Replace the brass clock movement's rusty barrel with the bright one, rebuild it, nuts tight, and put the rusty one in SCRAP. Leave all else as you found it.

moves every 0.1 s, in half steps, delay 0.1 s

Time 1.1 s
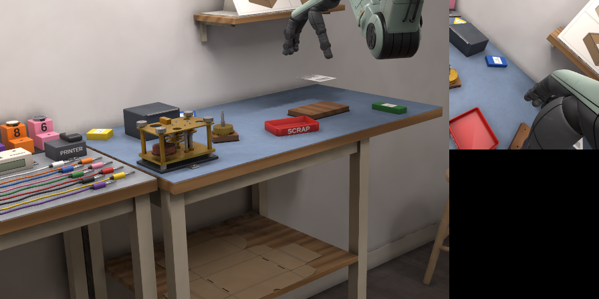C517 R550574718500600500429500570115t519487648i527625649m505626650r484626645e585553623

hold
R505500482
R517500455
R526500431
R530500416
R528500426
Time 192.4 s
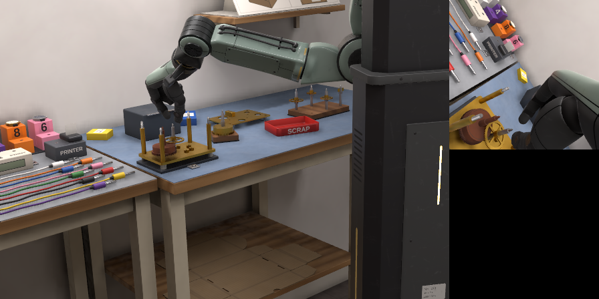C517 R461599651512593535425485564006t520539648i521574650m508553589r486548579e564562605

hold
R502514501
R502530501
R502532501
R502526501
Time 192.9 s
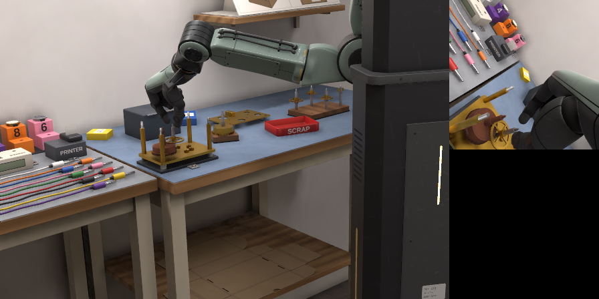C517 R461603651512593535425486564006t520539648i521574650m508553589r486548579e565562605

R500516500
hold
hold
hold
R502498501
hold
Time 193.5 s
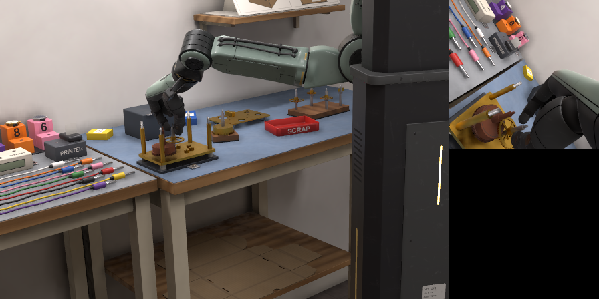C517 R461606651512593535425486564006t520539648i521574650m508553589r486548579e565562605

R500498500500498500500t500503500i501496500
hold
Ri500496500
Rt500503500i500496500
Ri500496500
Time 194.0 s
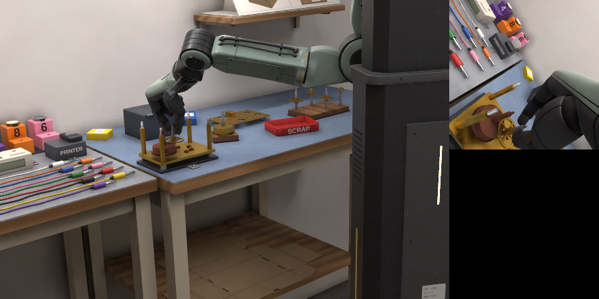C517 R461606651512593535424486563001t520541648i522570650m508553589r486548579e565562605

Rt500503500i501496500
Rt499498500i500497500
Rt500504499i501495498m500500499
Rt501510497i502491496m500500496r500500497
R500500500500502500500t502516495i502488495r500500496
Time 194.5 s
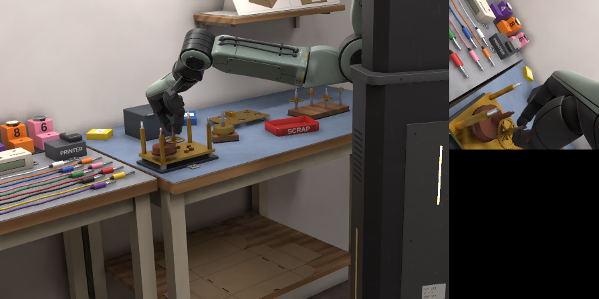C517 R461606651512593535424486563000t519542648i522566650m508553589r486548579e565562605

R500500500t502514495m500500496
Rm500500496r500500497
R500498500m500500496r500500497
R500490500i502487495m500500496r500500497
R500480500m500500496r500501497
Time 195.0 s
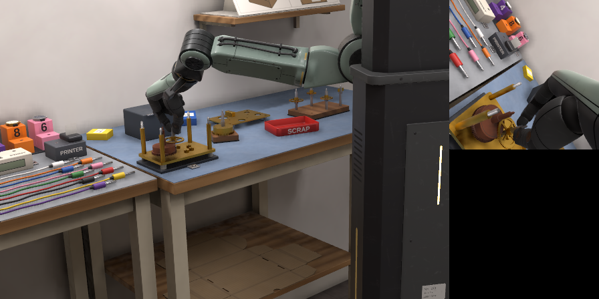C517 R461606651512593535425486564000t520544648i522566649m508553582r486548574e565562605

R502472501r500501497
R504464502m500500497r500501497
R501450503
R500438500m500501497r500501498
R500432500
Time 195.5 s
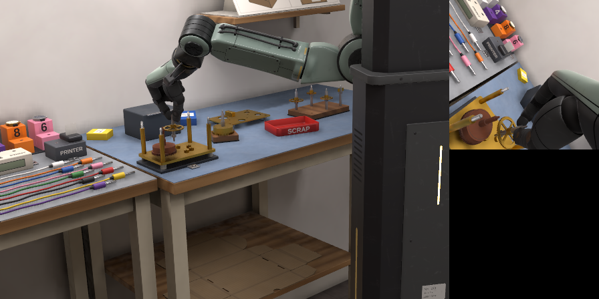C517 R461597651512593535425485564000t520544648i522566649m508553578r486550569e564562605

R503434504
R519446524r500502499
R539464546
R560486565
R574502577
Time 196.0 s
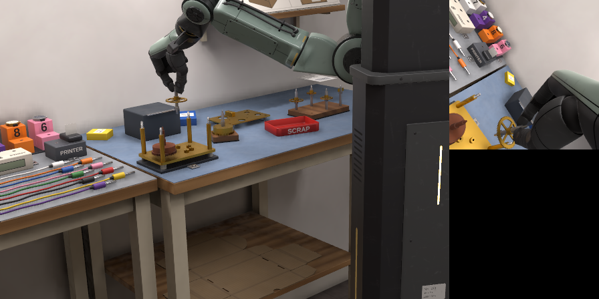C517 R465582656512593535425486564000t520544648i522566649m508554576r486552567e564561606

R579512580
R579514577
R579516577
R579516577
R580518578
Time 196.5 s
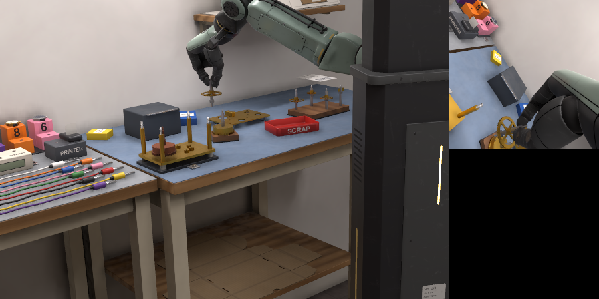C517 R486584678512593534424486564000t520544648i522566649m508554576r486552567e577562603

R581520576
R579518575
R580518575501500498500
R579520577
R579520577
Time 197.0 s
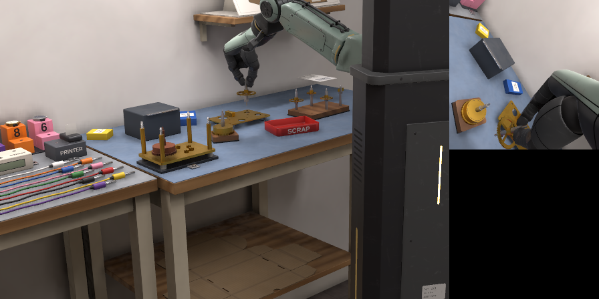C517 R509589699512593534424486564000t520544648i522566649m508554576r486552567e580562599

R580522575
R580522575
R577524576
R577524576
R577524576
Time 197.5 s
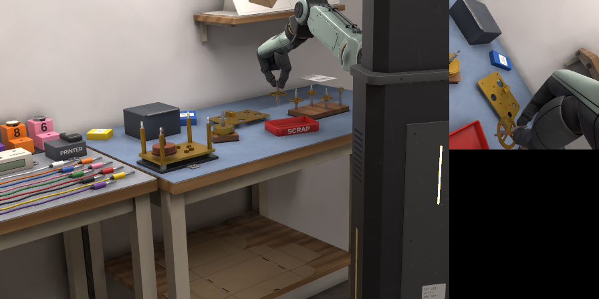C517 R531596720512593534424486564000t520544648i522566649m508554576r486552567e577562605

R577524576
R571524571
R564522562
R547516547
R530510528
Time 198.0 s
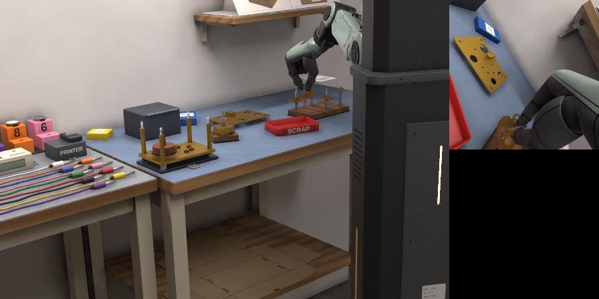C517 R551603740512593534424486564000t520544648i522566649m508554576r486552567e576561620

R514504512
R504502502
Rt503513496i502488496
hold
hold
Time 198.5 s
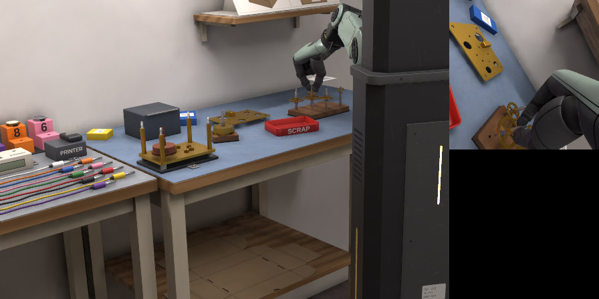C517 R556604744512593534424486564000t520544648i522566649m508554576r486552567e577560623

R499508502502500501500
R499516502504500502500
R500516500
R498512499
R498510499
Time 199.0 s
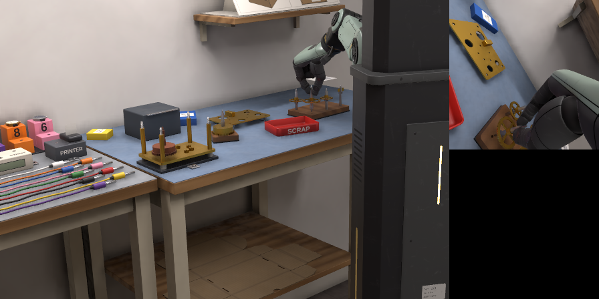C517 R555607745512593536424485564000t520545648i522566650m508554575r486552567e577561623

R500510500
R501510498
hold
hold
hold
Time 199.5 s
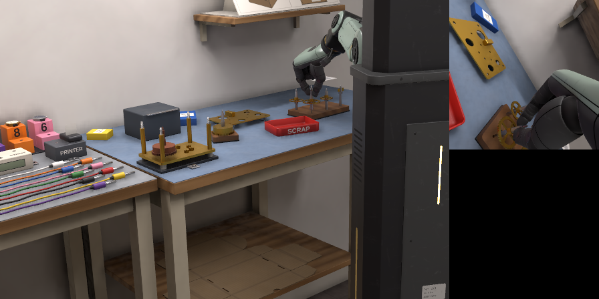C517 R555608745511592536425484564000t520545648i522566650m508554575r486552567e577561622

R500500500
R501492498
R500492500
R500494500
hold
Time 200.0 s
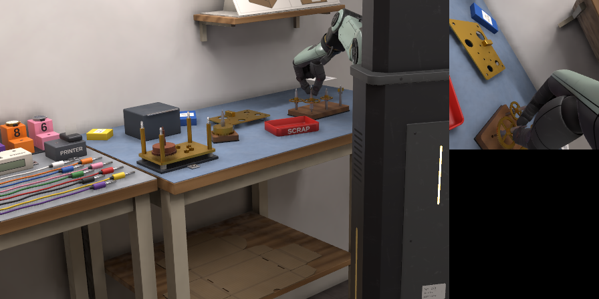C517 R555607745511593536424485564000t520545648i522566650m508554575r486552567e577561622

hold
R501504498
R500510496
R500512496
R501510498
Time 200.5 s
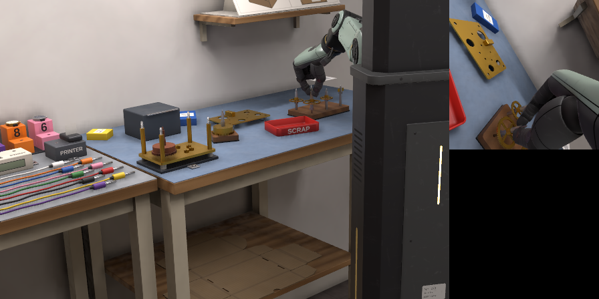C517 R555608744511593536425485564000t520545648i522566650m508554575r486552567e577561622

R500506500
hold
hold
hold
R500502500
R500506500
